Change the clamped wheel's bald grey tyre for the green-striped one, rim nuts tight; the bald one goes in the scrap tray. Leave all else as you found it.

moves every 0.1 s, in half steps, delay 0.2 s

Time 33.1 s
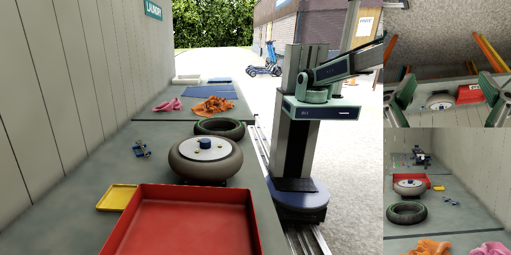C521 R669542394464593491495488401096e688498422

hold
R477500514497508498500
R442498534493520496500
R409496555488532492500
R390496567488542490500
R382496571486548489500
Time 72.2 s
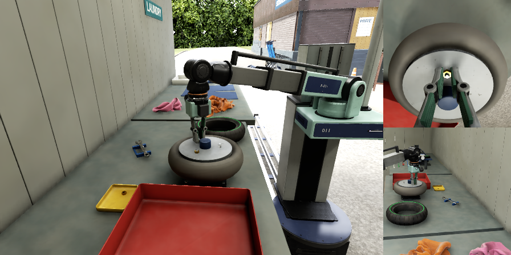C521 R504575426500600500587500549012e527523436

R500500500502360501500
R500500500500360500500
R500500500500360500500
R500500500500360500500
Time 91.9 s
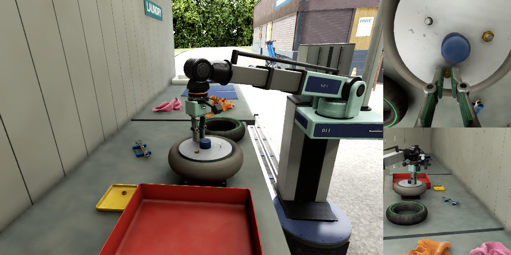C521 R504574425500600500428500431012e527522436

R500492500
hold
R500496500
hold
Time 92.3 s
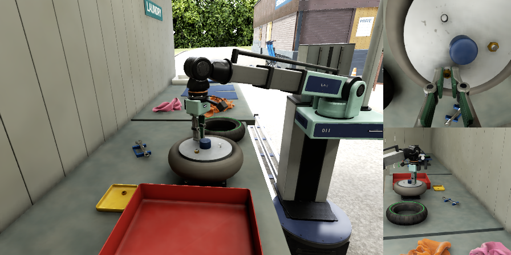C521 R504573425500600500440500420012e527521436

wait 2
R500484500500502500500
R498468499500506500500
R490450493500516500500
R478442483500526500500
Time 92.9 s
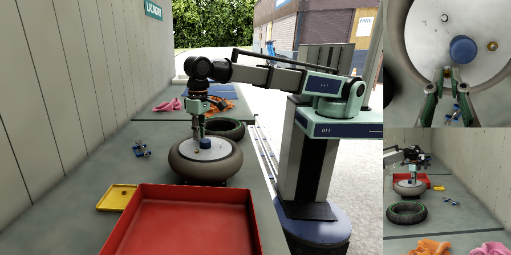C521 R504572425500600500440500420012e527520436

R449464465501534498500
R422494444501540498500
R401520433500546500500
R393532426500548500500
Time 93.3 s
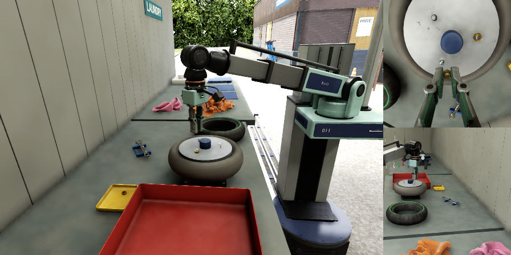C521 R501564423500600500431500428012e523513433

R392536425499550502500
R390536424499552502500
R390536424499552502500
R392536425500552500500
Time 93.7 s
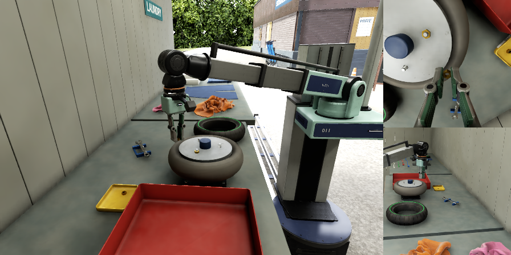C521 R487568413500600501416501446012e506516422

R392536425500552500500
R392536425500552500500
R392540425499554502500
R397544428499554502500
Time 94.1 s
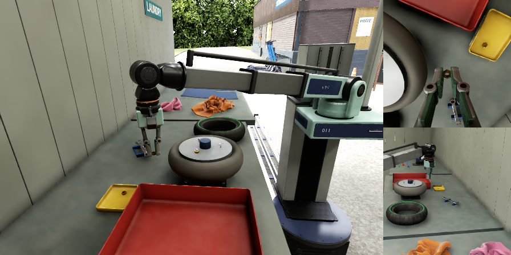C521 R469573401500600500404500473012e488521410

R413552439499544502500
R432554454500530500500
R458538473
R480522487
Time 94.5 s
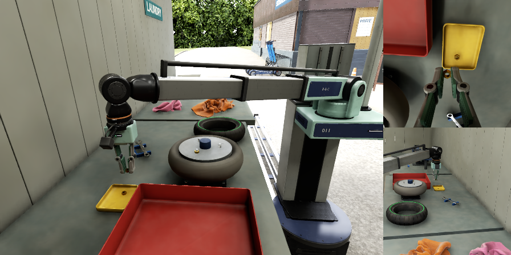C521 R451580389500600500400500503012e471527399

hold
hold
hold
R501522503
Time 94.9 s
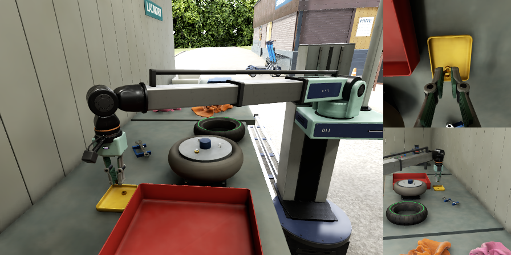C521 R444586384500600500401500512012e466532395

R501546506
R501564506
R499566504
R501558503
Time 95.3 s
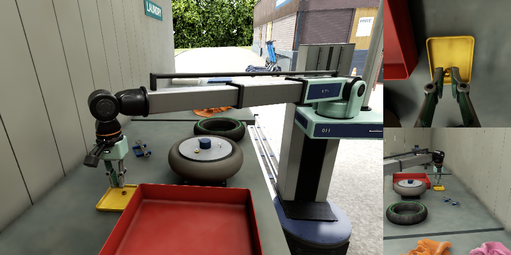C521 R444591384500600500401500512012e466534395

R499544502
R500526500
R500512500499500502510
R500506500500500500507
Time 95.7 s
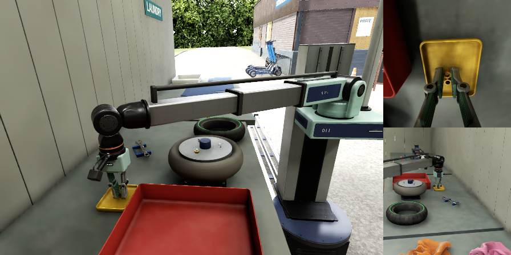C521 R444600385500600500401500512012e466543396

hold
R500500500500500500500
hold
hold
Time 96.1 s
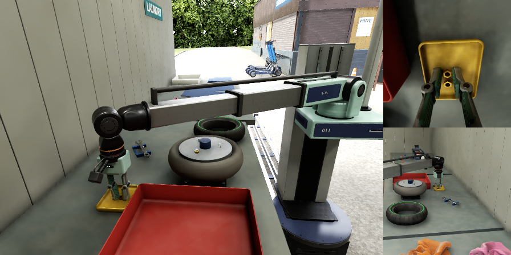C521 R444601385500600500401500512019e466545396

R500480500500508500500
R500460500500518500500
R502430501500548500500
R503412502500578500500
R516402505500606500500
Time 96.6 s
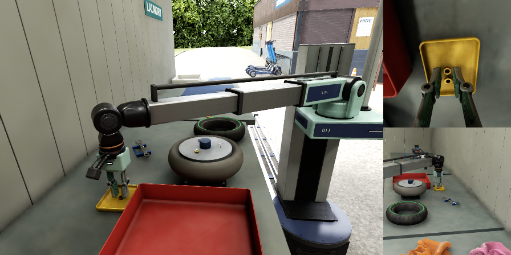C521 R444597385500600500402500518019e467542396

R530406510500622500500
R543420514500630500500
R552438519500634500500
R558454521500634500500
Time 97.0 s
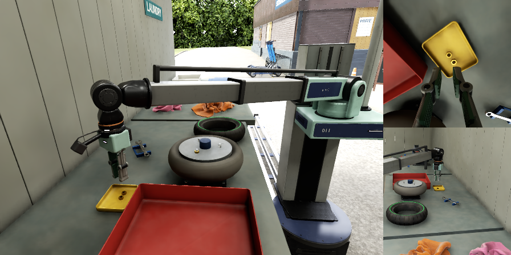C521 R446584386500600500422500562019e469529397

R562464521500634500500
R567470522500634500500
R572472525500636500500
R578476527500636500500
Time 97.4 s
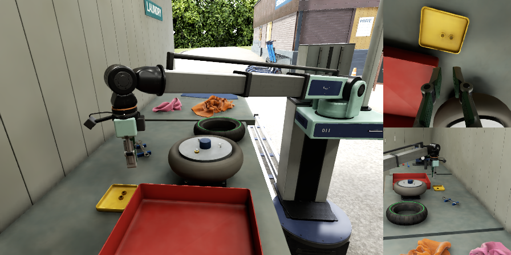C521 R457574389500600500495500600019e477521400

R583478530500636500500
R586480530500634500500
R587478531498634499500
R589478532498634499500
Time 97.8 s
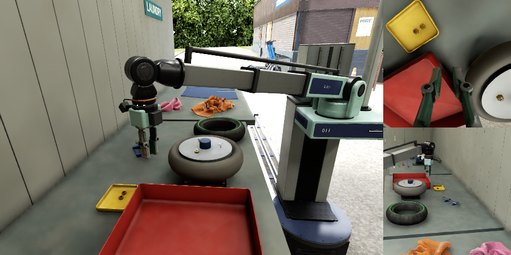C521 R469570394500600500566500575019e490518404

R594478532500636500500
R599476536500636500500
R601478535500632500500
R595486533500618500500
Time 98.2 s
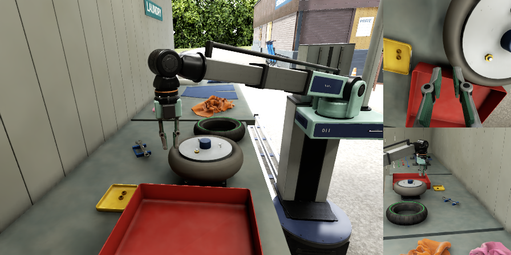C521 R484566399500600500600500509019e504515410

R583500530500598500500
R556530520501564498500
R530554510501534498500
R511562502
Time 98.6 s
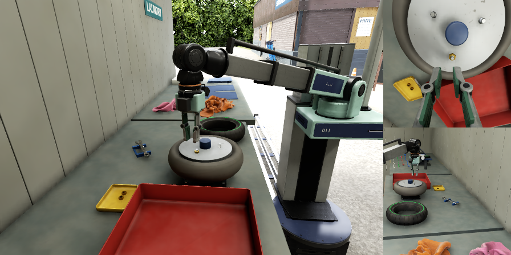C521 R499564404499600500585501447019e520513416

R503554499500504500500
R502534501
R500518500
hold
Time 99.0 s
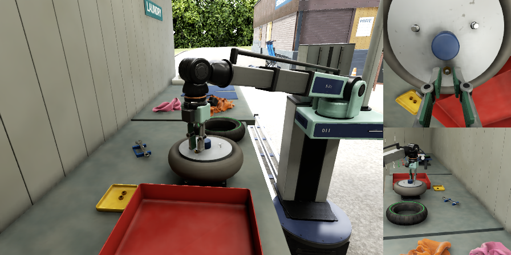C521 R502573405500600500580500439019e523520417

hold
hold
R500500500500500500481
hold
hold
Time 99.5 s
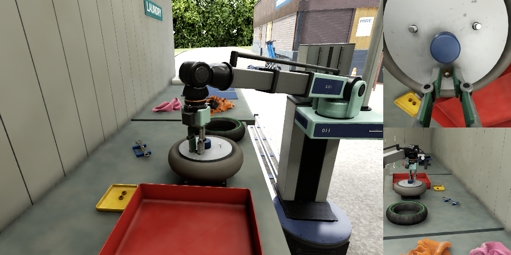C521 R502575405500600500580500439019e523522417

hold
R500500500500476500500
R500500500500434500500
R500500500500394500500
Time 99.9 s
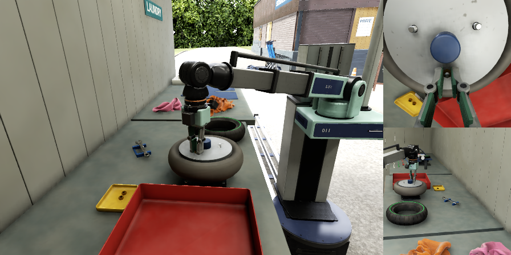C521 R502575405500600500580500440012e523522417

R500500500500370500500
R500500500500362500500
R500500500500358500500
R500500500500358500500
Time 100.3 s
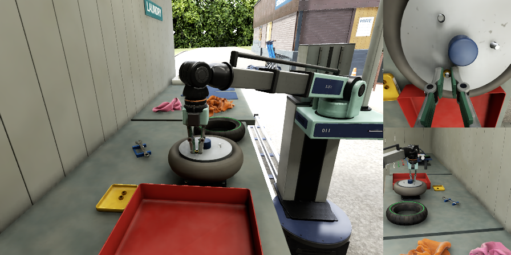C521 R502575405500600500598500483012e523522417

R500500500500356500500
R500500500500358500500
R500500500500358500500
R500500500500358500500
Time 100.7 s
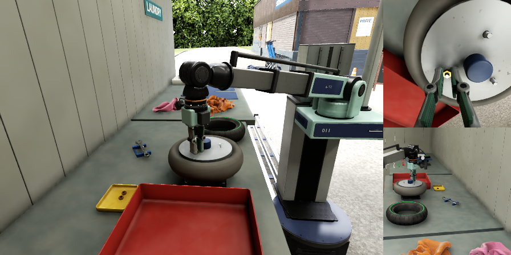C521 R502575405500600500581500559012e523522417

R500500500500356500500
R500500500500356500500
R500500500500356500500
R500500500500358500500
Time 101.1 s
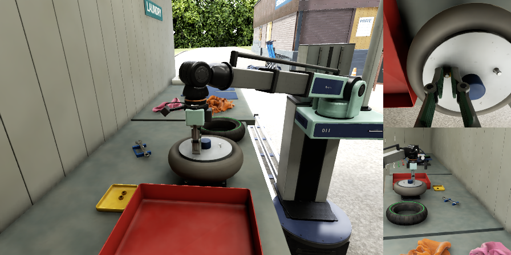C521 R502575405500600500504500600012e523522417

R500502500500358500500
R500502500500358500500
R500502500500358500500
R500502500500358500500
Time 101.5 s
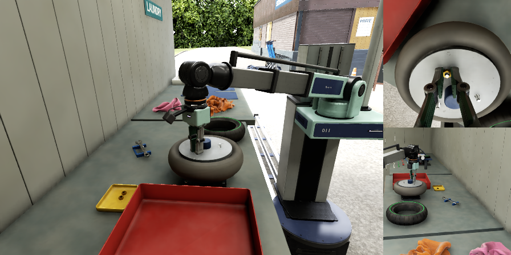C521 R502575405500600500430500572012e523522417

R500502500500356500500
R500502500500356500500
R500502500500356500500
R500502500500358500500
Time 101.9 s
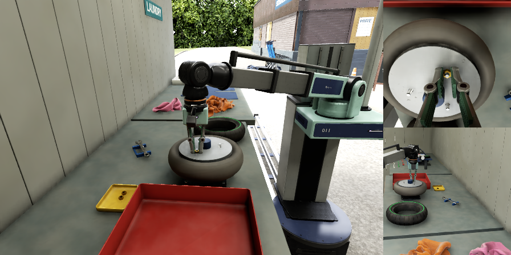C521 R502575405500600500400500510012e523522417

R500502500500358500500
R500502500500358500500
R500502500500358500500
R500502500500358500500
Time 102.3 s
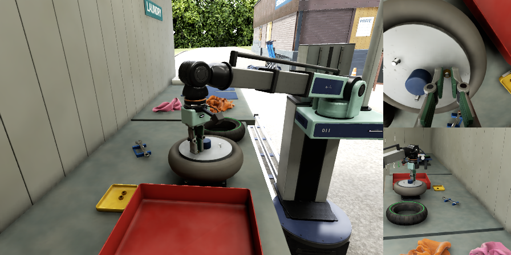C521 R502575405500600500431500427012e523522417

R500502500500358500500
R500502500500380500500
R500502500500424500500
hold
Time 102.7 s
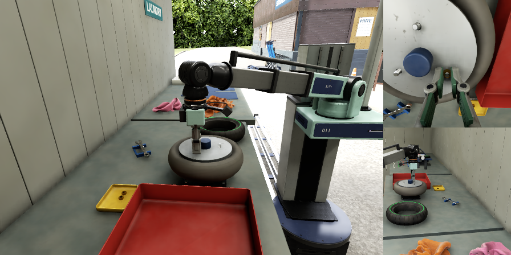C521 R502575405500600500494500400012e523522417

R500502500500488500500
hold
hold
hold
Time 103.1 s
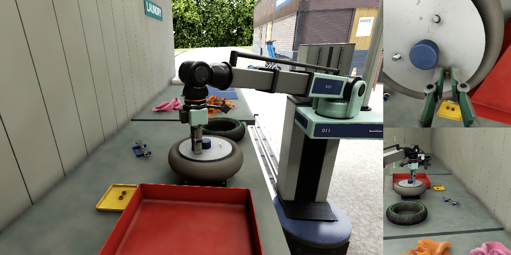C521 R502575405500600500528500404012e523522417

R500502500500504500510
R500502500500516500507
R500502500500554500500
R500502500500596500500
R500500500500628500500
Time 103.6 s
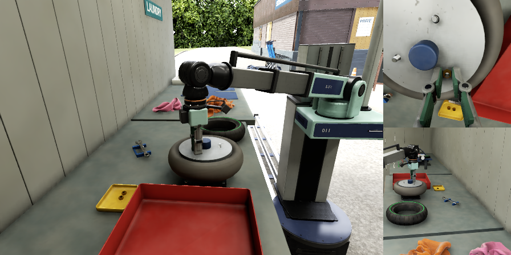C521 R502575405500600500523500403020e523522417

R500500500500642500500
R500500500500646500500
R500500500500648500500
R500500500500648500500
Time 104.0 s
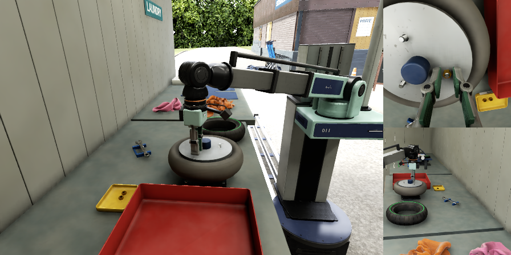C521 R502575405500600500465500406019e523522417

R500500500500648500500
R500500500500648500500
R500500500500648500500
R500500500500648500500
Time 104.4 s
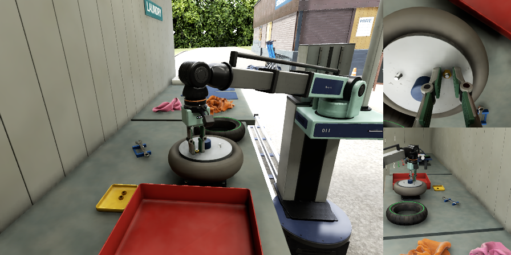C521 R502575405500600500404500473019e523522417

R500500500500648500500
R500500500500648500500
R500500500500648500500
R500500500500648500500
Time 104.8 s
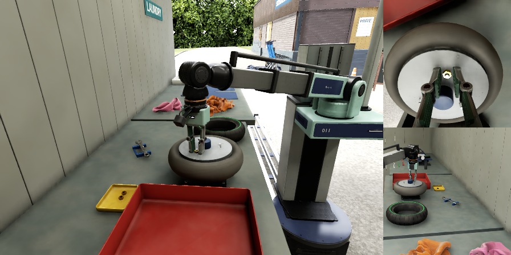C521 R502575405500600500415500553019e523522417

R500500500500648500500
R500500500500648500500
R500500500500650500500
R500500500500650500500
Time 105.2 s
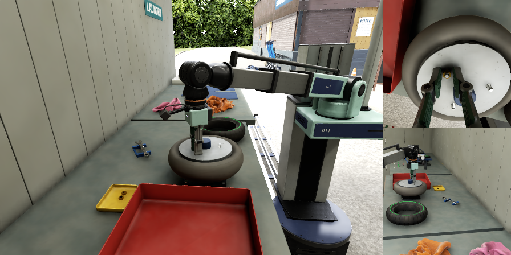C521 R502575405500600500482500598019e523522417

R500500500500648500500
R500500500500648500500
R500500500500648500500
R500500500500648500500
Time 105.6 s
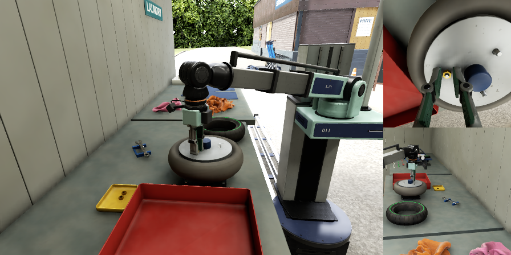C521 R502575405500600500562500579019e523522417

R500500500500644500500
R500500500500622500500
R500500500500592500481
hold
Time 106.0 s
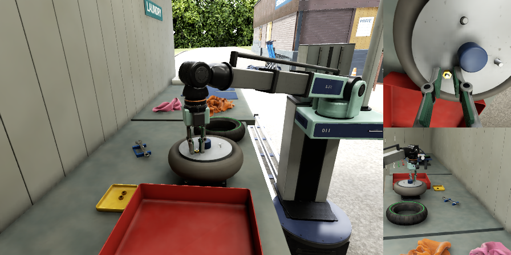C521 R502575405500600500598500518019e523522417

R500500500500512500500
R500500500500458500500
R500500500500412500500
R500500500500380500500
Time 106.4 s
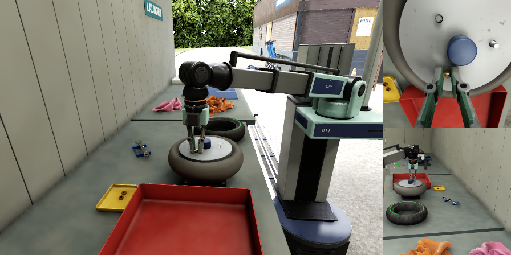C521 R502575405500600500598500481012e523522417

R500500500500366500500
R500500500500360500500
R500500500500358500500
R500500500500358500500
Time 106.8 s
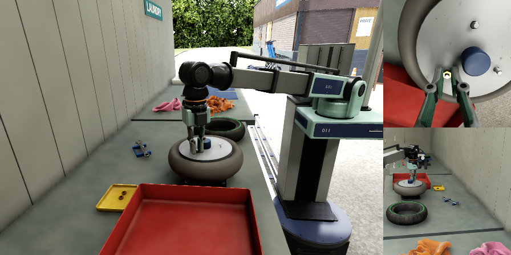C521 R502575405500600500594500535012e523522417

R500500500500358500500
R500500500500358500500
R500500500500358500500
R500500500500358500500
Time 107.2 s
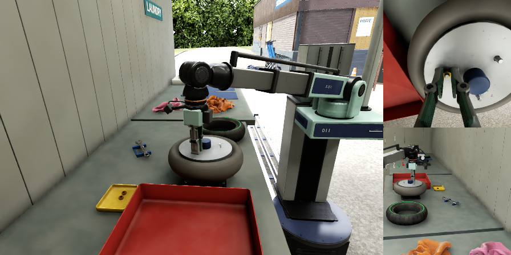C521 R502575405500600500530500595012e523522417

R500500500500360500500
R500500500500360500500
R500500500500358500500
R500500500500358500500
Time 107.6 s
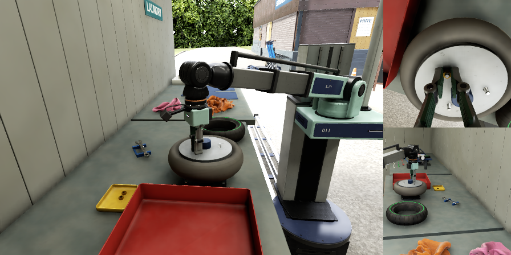C521 R502575405500600500453500588012e523522417

R500500500500358500500
R500500500500358500500
R500500500500358500500
R500500500500358500500
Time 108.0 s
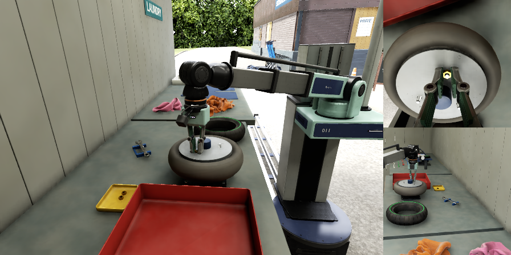C521 R502575405500600500404500528012e523522417

R500500500502358501500
R500502500502358501500
R500502500502360501500
R500502500500360500500
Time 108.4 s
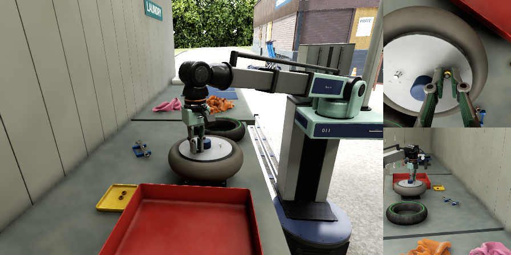C521 R502575405500600500409500459012e523522417

R500502500500358500500
R500502500500358500500
R500502500500366500500
R500502500500402500500
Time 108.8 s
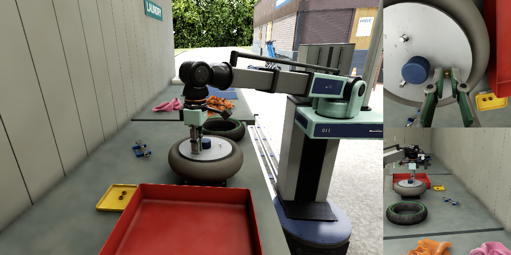C521 R502575405500600500475500403012e523522417

hold
hold
hold
hold
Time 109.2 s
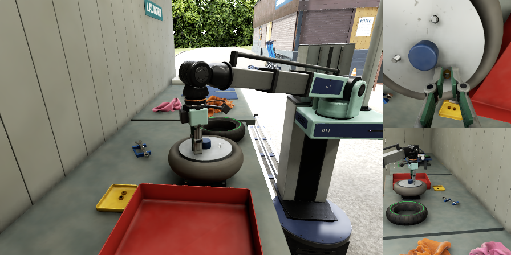C521 R502575405500600500525500403012e523522417

hold
R500502500500504500510
R500502500500516500507
R500502500500554500500
R500500500500596500500
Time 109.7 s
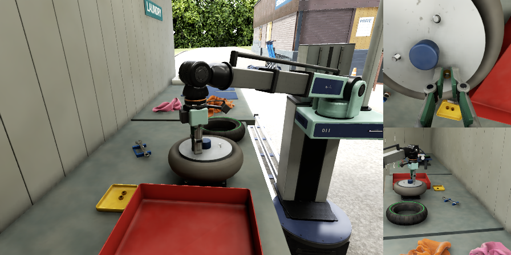C521 R502575405500600500527500404013e523522417

R500500500500628500500
R500500500500642500500
R500500500500646500500
R500500500500648500500
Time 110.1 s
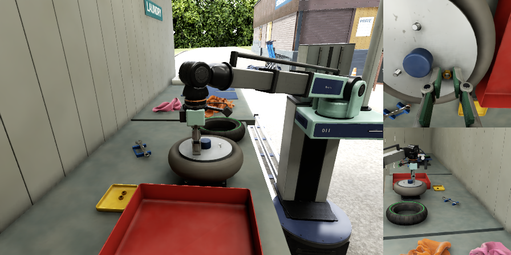C521 R502575405500600500485500401019e523522417

R500500500500648500500
R500500500500648500500
R500500500500648500500
R500500500500648500500
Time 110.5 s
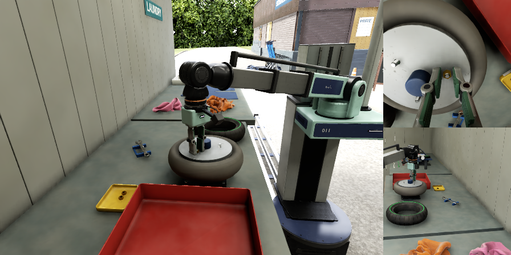C521 R502575405500600500417500444019e523522417

R500500500500648500500
R500500500500648500500
R500500500500648500500
R500500500500648500500
